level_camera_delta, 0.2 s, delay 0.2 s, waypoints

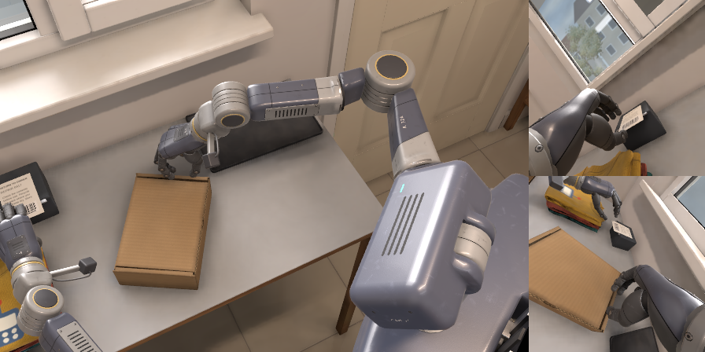R -177 1020 701, 0 100 0, -100 0 6, 30, tips 15 24 124, 23 69 126, 6 69 125, -10 40 66, -22 39 60. L -490 1032 583, -35 68 64, 32 73 -60, 30, tips 15 -25 124, 21 -69 125, 4 -69 125, -13 -70 122, -28 -72 109. Base. Camera 1142, 0 83 56, 100 0 0

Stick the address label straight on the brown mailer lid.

R500500500500500500501t500500500i500500500m500500500r500500499l501500500 L489525523500500500499t500500500i500500500m500501500r500499500l500500500 B500500500
